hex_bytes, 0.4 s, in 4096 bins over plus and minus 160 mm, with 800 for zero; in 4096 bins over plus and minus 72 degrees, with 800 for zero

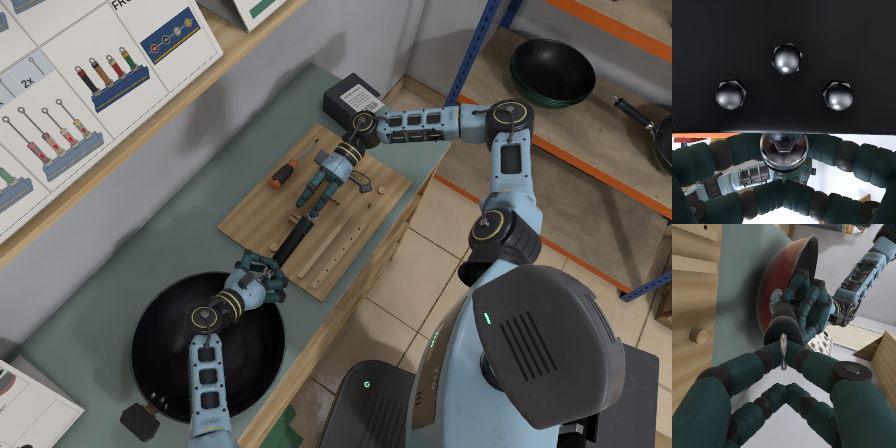R 18 929 524, -57 31 -76, 2 -92 -39, 0, tips 19 -2 130, 19 2 131, -19 6 130, -19 -4 130. L -47 976 405, 55 37 75, -81 0 59, 19, tips 19 18 108, 19 -18 107, -19 -4 107, -19 4 106. Base. Camera 1090, 8 88 46, 100 -9 0

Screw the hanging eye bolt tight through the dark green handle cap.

84C75880480B800D3AFFF800800800800800800800800800800800800800800800800800800F5C800800800800800800800800800800800800800800800
